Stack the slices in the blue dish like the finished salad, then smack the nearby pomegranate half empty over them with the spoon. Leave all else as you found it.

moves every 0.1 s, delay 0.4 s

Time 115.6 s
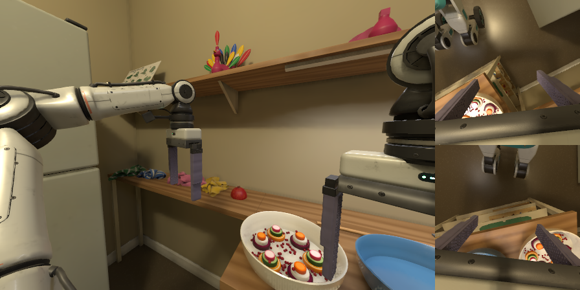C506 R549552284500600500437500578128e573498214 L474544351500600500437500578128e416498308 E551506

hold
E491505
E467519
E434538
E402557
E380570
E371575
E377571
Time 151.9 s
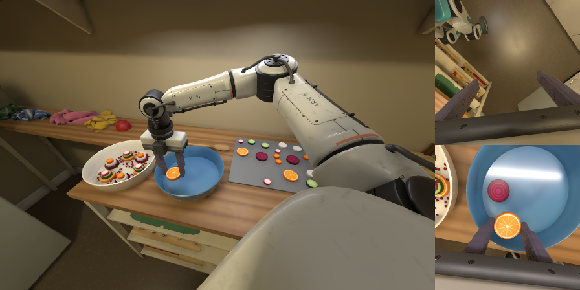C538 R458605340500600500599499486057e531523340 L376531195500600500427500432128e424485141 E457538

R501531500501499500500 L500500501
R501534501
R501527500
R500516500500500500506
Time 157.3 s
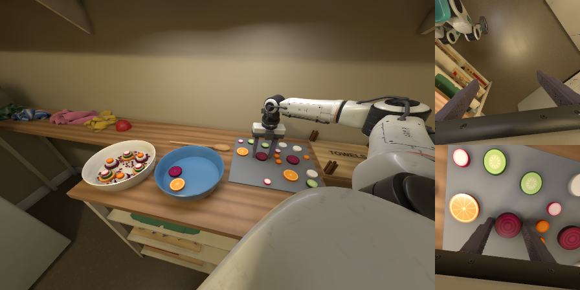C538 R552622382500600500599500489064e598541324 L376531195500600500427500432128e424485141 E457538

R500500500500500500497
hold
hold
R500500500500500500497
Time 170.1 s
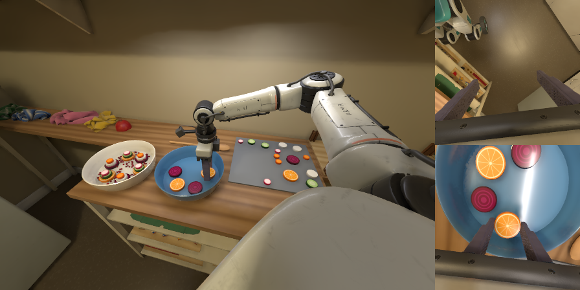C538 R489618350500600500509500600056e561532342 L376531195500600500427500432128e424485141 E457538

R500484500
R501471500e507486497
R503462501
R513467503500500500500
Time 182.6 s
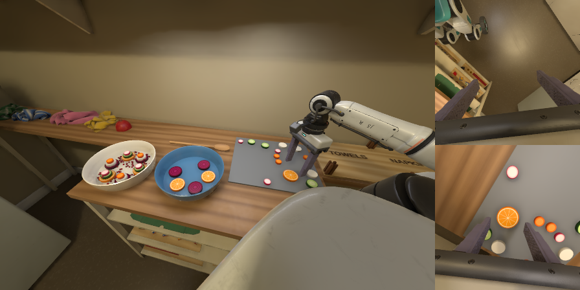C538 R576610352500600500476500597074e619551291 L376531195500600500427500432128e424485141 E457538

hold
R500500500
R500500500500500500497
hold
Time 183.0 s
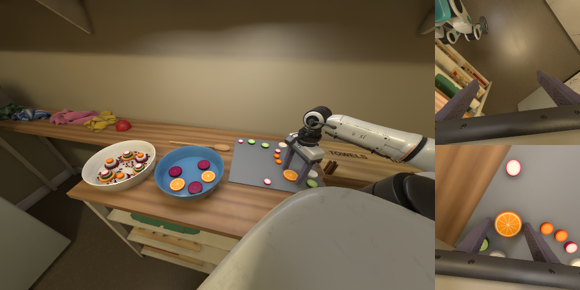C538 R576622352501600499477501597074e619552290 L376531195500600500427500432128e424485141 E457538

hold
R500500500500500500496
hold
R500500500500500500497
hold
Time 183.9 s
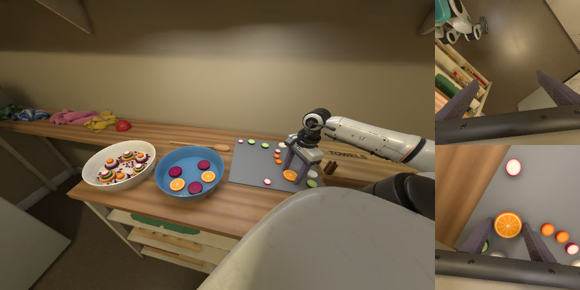C538 R576622352500600500477500597067e619552290 L376532195500600500427500432128e424485141 E457538

R500500500500500500497
hold
hold
R499499500
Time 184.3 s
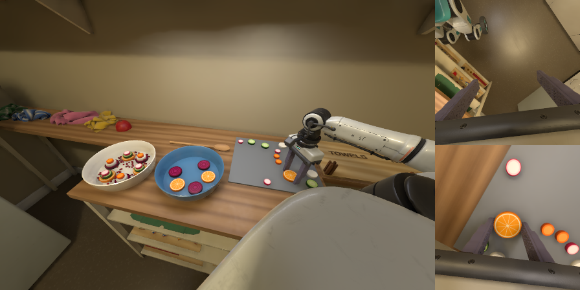C538 R576622352500600500477500597061e619552290 L376532195500600500427500432128e424485141 E457538

R498492500
R496483501500501500497
R485475503500506500496
R471471505500511500509
R461471507500514500497e487494532
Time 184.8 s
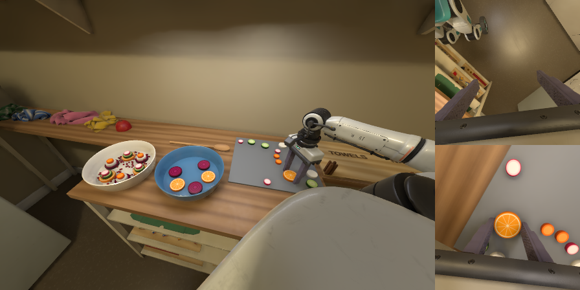C538 R576622351501600500477501597058e619552290 L376532195500600500427500432128e424485141 E457538

R456475508500516500496e484494535
R453484509500517500509
R452493509500518501500
R451499509500519501500
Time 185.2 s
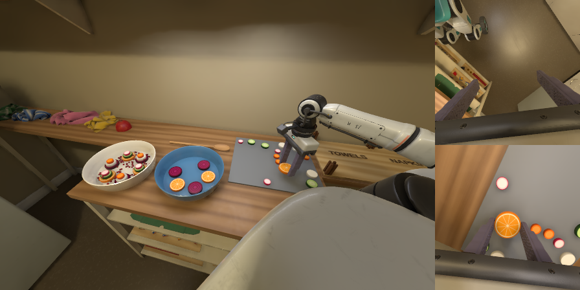C538 R567611353500600500489500599056e617550295 L376531195500600500427500432128e424485141 E457538

R451501509500519501500
R451501509501519501500
R451500509501519501500
R451500509500518500500
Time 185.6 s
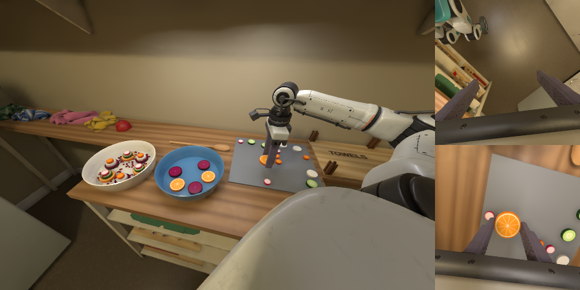C538 R546605357501600500515500599056e608545312 L376531195500600500427500432128e424485141 E457538

R450501509500518500500
R450501509501519501500e457488523
R451500508501519501500e457487519
R452499509501518501500
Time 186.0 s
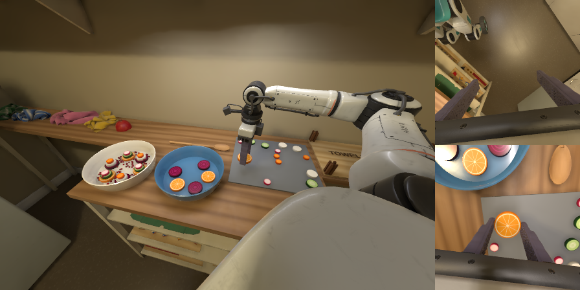C538 R524605361501600500543500590057e594538327 L376531195500600500427500432128e424485141 E457538

R451500509500518501500
R451501509500519500500
R451501509501519500500
R451500509501518501500
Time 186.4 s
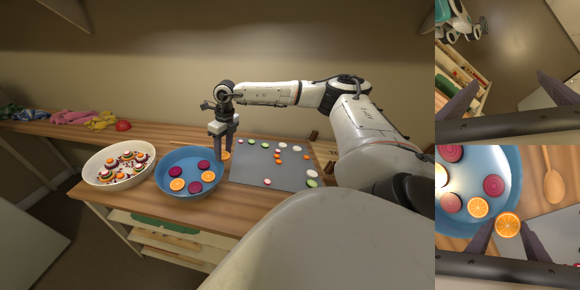C538 R502605365501600500567500574057e574533338 L376531195500600500427500432128e424485141 E457538

R453500509501517501500
R462500507501514500500
R473500505501510500500
R486500503501505501500
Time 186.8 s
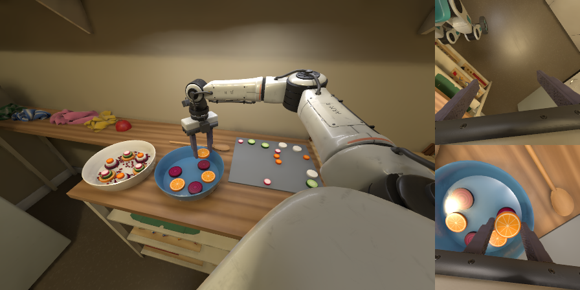C538 R480606369501600499585500552057e552531343 L376531195500600500427500432128e424485141 E457538

R496500501
hold
hold
R500500500
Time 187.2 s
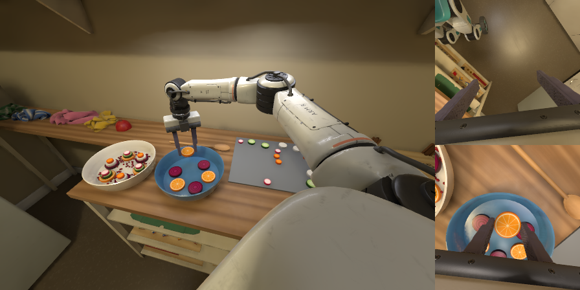C538 R465606372501600500594499535057e534532342 L376531195500600500427500432128e424485141 E457538

hold
R501500500
hold
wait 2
R501511500
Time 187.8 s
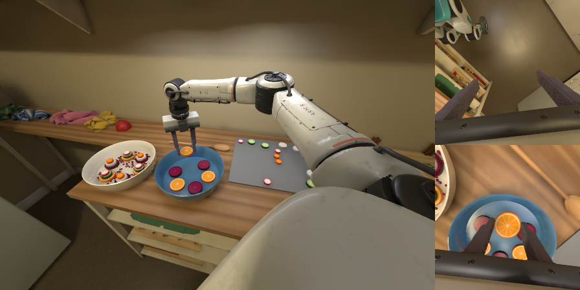C538 R465606372500600500594500535057e533532342 L376531195500600500427500432128e424485141 E457538

R501523499500501500500
R500532499
R499533499
R499526499
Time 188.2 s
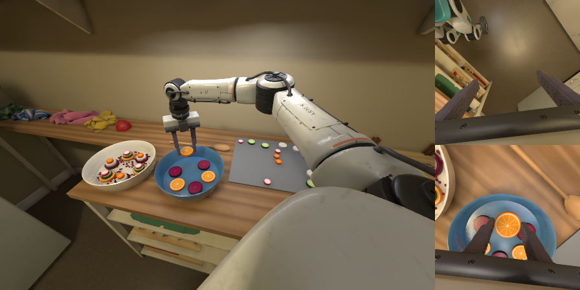C538 R465606372500600500594500535057e534532342 L376531195500600500427500432128e424485141 E457538

R500516500500500500510
R501507501500500500507
hold
R500500500
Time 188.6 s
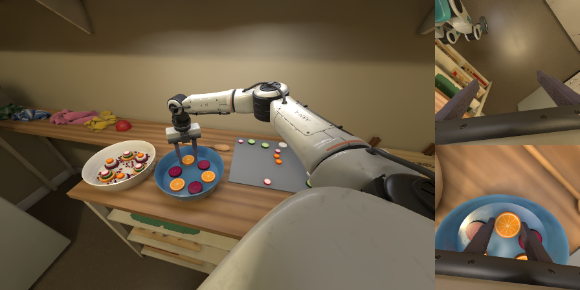C538 R465620371500600500594500534057e533537342 L376531195500600500427500432128e424485141 E457538

hold
hold
R500499500
R500492500
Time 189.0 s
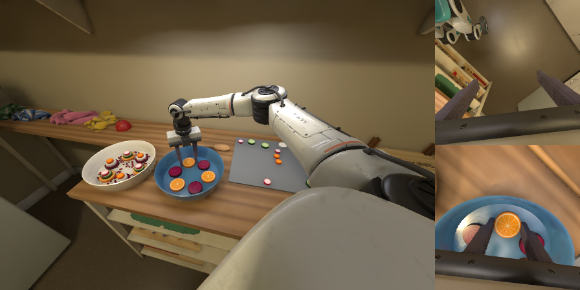C538 R465622371500600500594500534063e532539342 L376531195500600500427500432128e424485141 E457538

R500482500
R501468500e502482500
R505459501
R519467505500498500500
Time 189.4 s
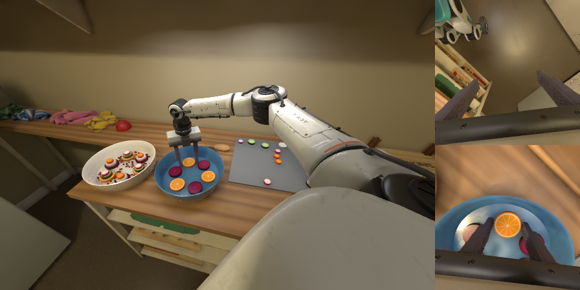C538 R465622371500600500594500534064e532539342 L376531195500600500427500432128e424485141 E457538

R534482509499496500497
R546493512499496500500
R551498514500495500500
R553501514500495499500
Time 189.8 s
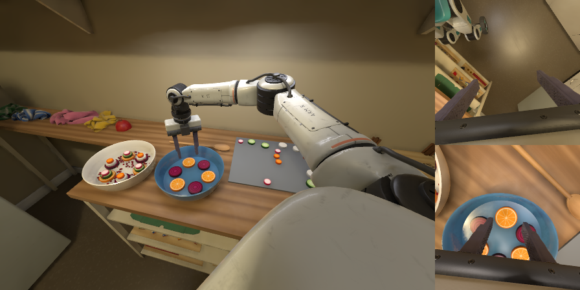C538 R467608372500600500594500535064e535533342 L376531195500600500427500432128e424485141 E457538

R552501514500495499500
R552500514500495500500
R553500514500495500500
R554501514499495499500
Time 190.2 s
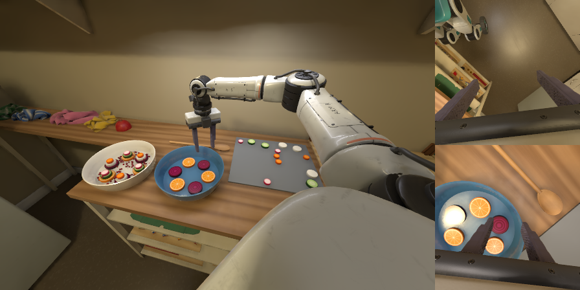C538 R487605377500600500591500541061e552531343 L376531195500600500427500432128e424485141 E457538

R553501514499495499497
R552500514500495500500
R553500514501495500500
R553500514500495499500
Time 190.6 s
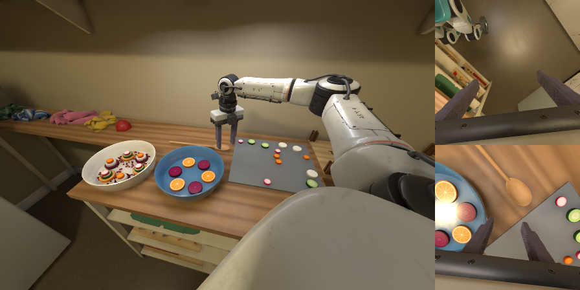C538 R511605384500600500588500548061e570533339 L376531195500600500427500432128e424485141 E457538

R553500514500495499500
R553501514500495499500
R553501514500495499500
R552501514500495500500
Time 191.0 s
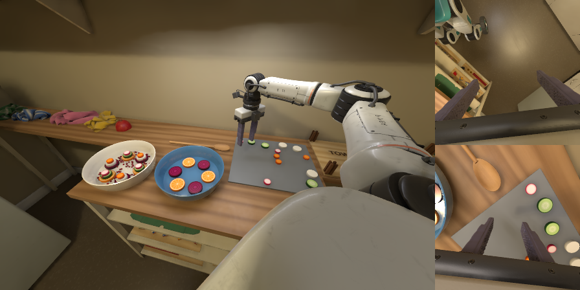C538 R535605390500600500583500555058e583536334 L376531195500600500427500432128e424485141 E457538

R552501514500495500497
R553500514501495499496
R551500514501495499500
R541500511500496499500
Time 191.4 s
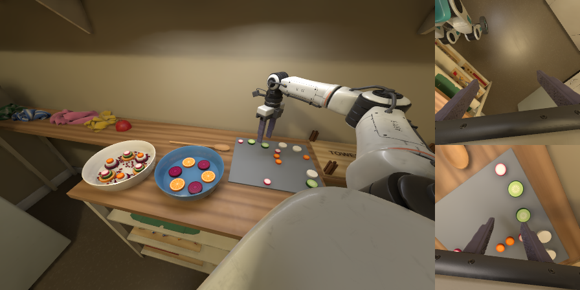C538 R558605396500600499579500561058e591538329 L376531195500600500427500432128e424485141 E457538

R529500508500497499500
R515500504
R504500502501499500503
hold
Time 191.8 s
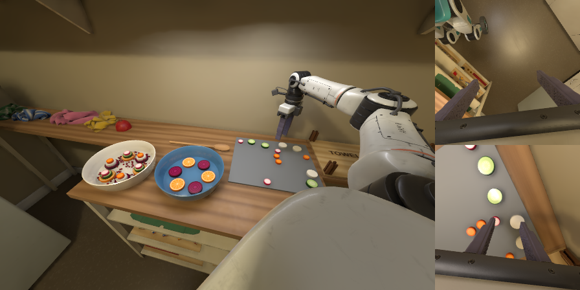C538 R581605402500600499574501567054e593539328 L376531195500600500427500432128e424485141 E457538

hold
hold
hold
hold
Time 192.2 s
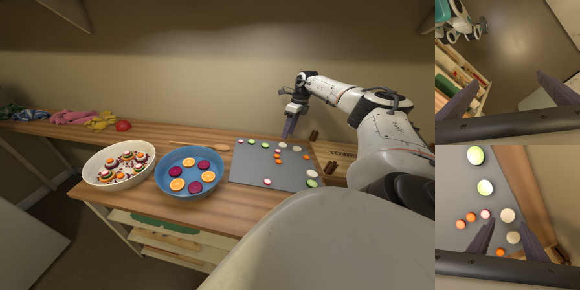C538 R587605403500600500573500569054e592539328 L376531195500600500427500432128e424485141 E457538

hold
hold
R499500500
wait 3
R500511501
R500523501
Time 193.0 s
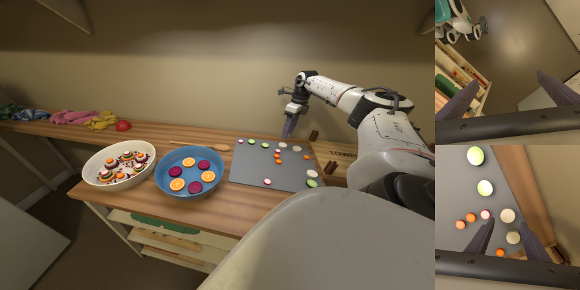C538 R587605403500600500573500569057e592539328 L376531195500600500427500432128e424485141 E457538

R500531501
R499533501500500499500
R499526501
R500517501
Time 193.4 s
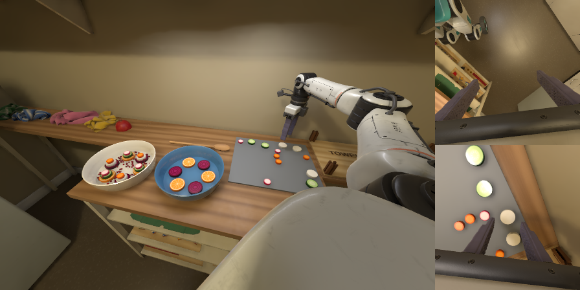C538 R586609404500600500573500569057e592539329 L376531195500600500427500432128e424485141 E457538

R501508500
R500502500
hold
R500500500500500500497
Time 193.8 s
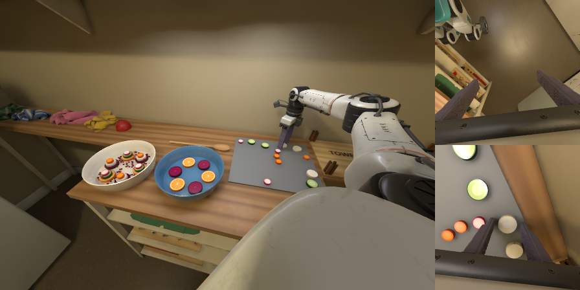C538 R586621404501600500573499569057e590542330 L376531195500600500427500432128e424485141 E457538

R500500500500500500496
hold
hold
R500500500500500500497
hold
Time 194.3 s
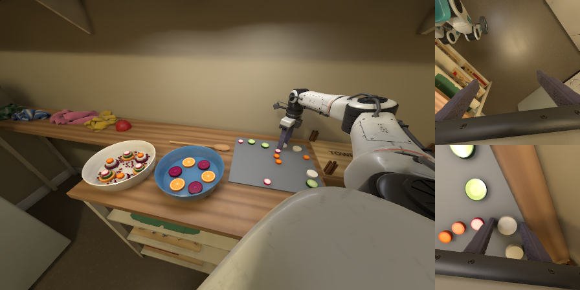C538 R586622404501600500573499569057e589542330 L376531195500600500427500432128e424485141 E457538

R500500500500500500497
hold
R500500500500500500497
hold
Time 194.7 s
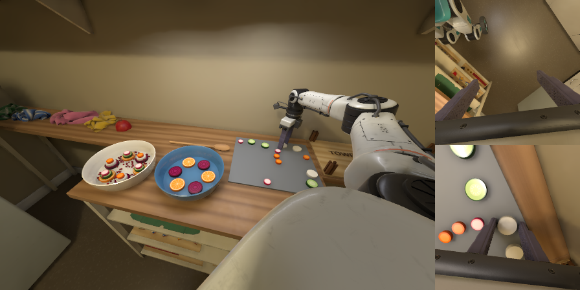C538 R586622404501600500573499569050e589542330 L376531195500600500427500432128e424485141 E457538

R500500500500500500497
hold
R500498500
R499492500500500500497
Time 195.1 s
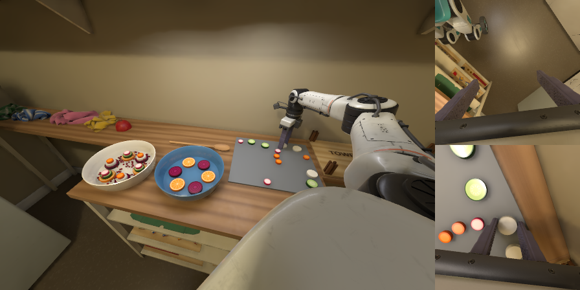C538 R586622404501600500573499569044e589542330 L376531195500600500427500432128e424485141 E457538

R496485499
R486477495
R475471491
R465470488
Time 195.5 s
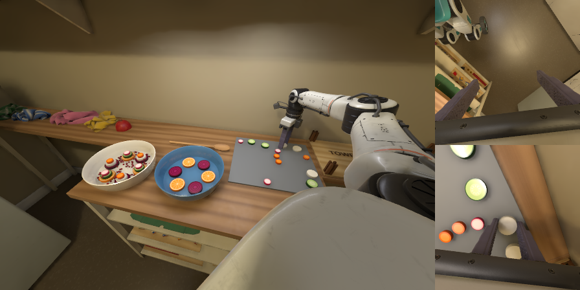C538 R586622404501600500573499569041e589542330 L376531195500600500427500432128e424485141 E457538

R459475486
R454484484499499500500
R451493483
R450498483
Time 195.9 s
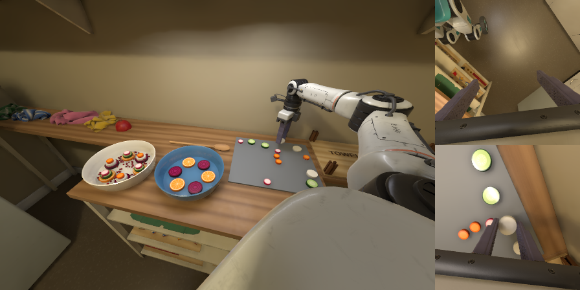C538 R578611401501600500573499569040e592540328 L376531195500600500427500432128e424485141 E457538

R450500483
R450501482
R450501482e485495509
R449501483500499501500e483495510
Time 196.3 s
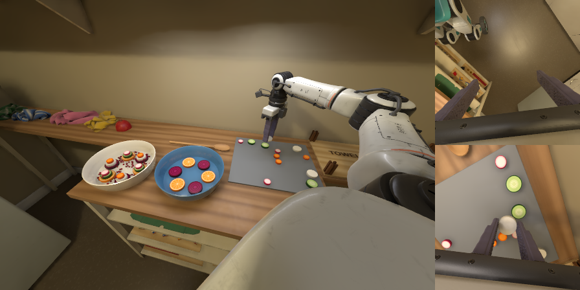C538 R558605394501600500572499569040e593539328 L376531195500600500427500432128e424485141 E457538

R449501483e480496511
R450501483e475496513
R450500483
R450500483
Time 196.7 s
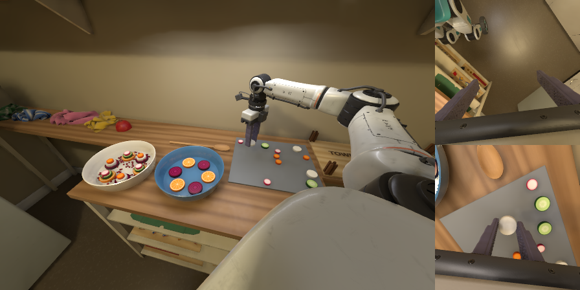C538 R535605387501600500572499569040e587539332 L376532195500600500427500432128e424485141 E457538

R450500482
R450501482
R450501483500499501500
R449501483
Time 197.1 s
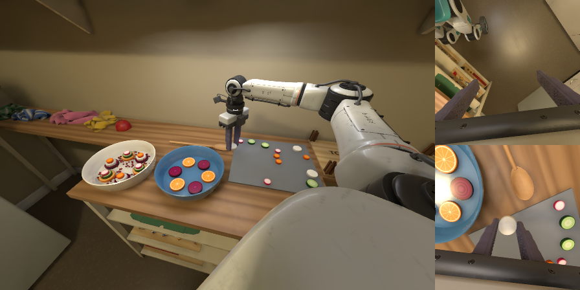C538 R513605379501600500571499570040e577536337 L376531195500600500427500432128e424485141 E457538

R450501483e460494505
R450500483e457495503
R450499483
R450501483
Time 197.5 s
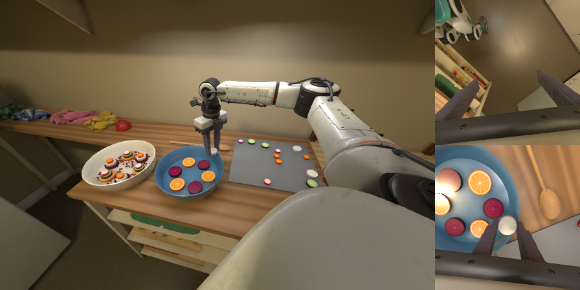C538 R490605371501600500571499570040e561535342 L376531195500600500427500432128e424485141 E457538

R452501484500499500500
R461500487
R472500490
R486500495500500501500
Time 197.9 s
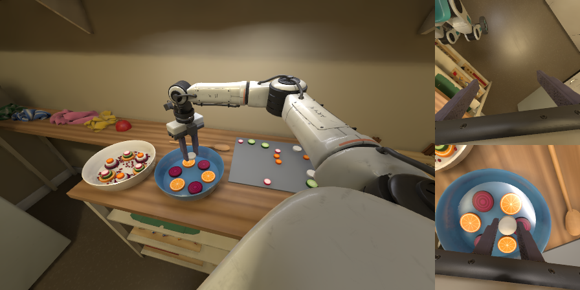C538 R468606363501600500571499570040e542534343 L376531195500600500427500432128e424485141 E457538

hold
hold
R500500500
hold
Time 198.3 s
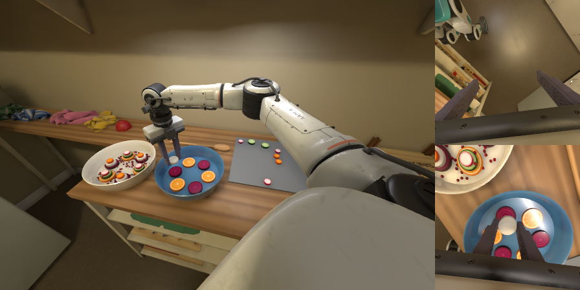C538 R452606358501600500570499571040e525535341 L376531195500600500427500432128e424485141 E457538

hold
R501500500
hold
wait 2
R500509500
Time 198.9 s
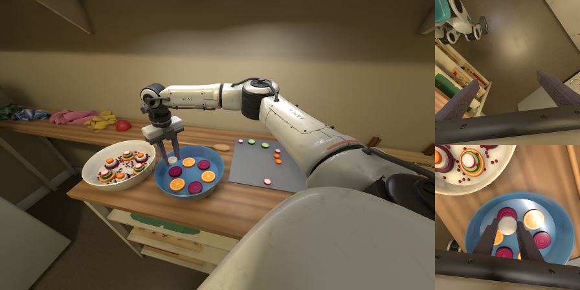C538 R452606358501600500570500571040e525535340 L376531195500600500427500432128e424485141 E457538

R500519499
R500526499
R500527499501500501500
R500521500
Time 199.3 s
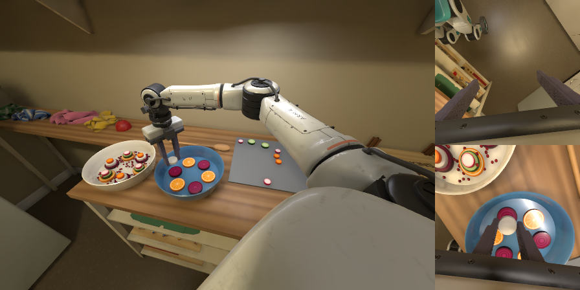C538 R452606358500600500570500571040e525535341 L376531195500600500427500432128e424485141 E457538

R501513500500500500506
R500506500
hold
hold
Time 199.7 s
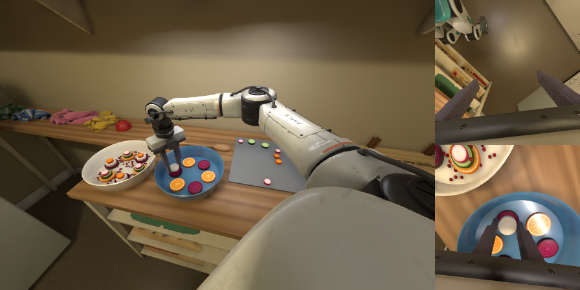C538 R452617358500600501570500571040e525540341 L376531195500600500427500432128e424485141 E457538

R500498500
R500492500
R501484500
R502472501
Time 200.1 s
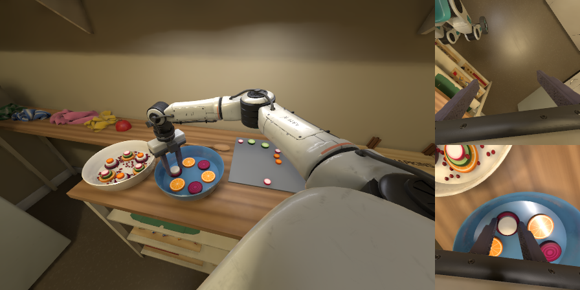C538 R452620358500600500570500571046e525541341 L376531195500600500427500432128e424485141 E457538

R506465504
R518473511
R531486518500500500503
R540495523
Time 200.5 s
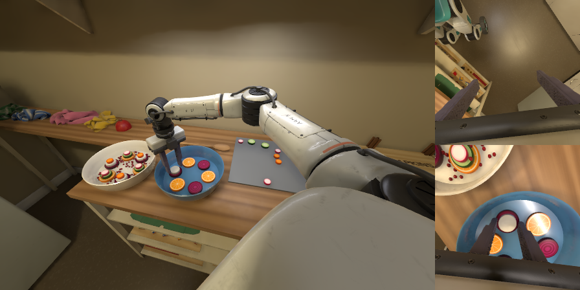C538 R453615358500600500570500571046e525540341 L376531195500600500427500432128e424485141 E457538

R544499525499500500504e535497504
R545500525
R543500525500499500500 L500500499
R544501526
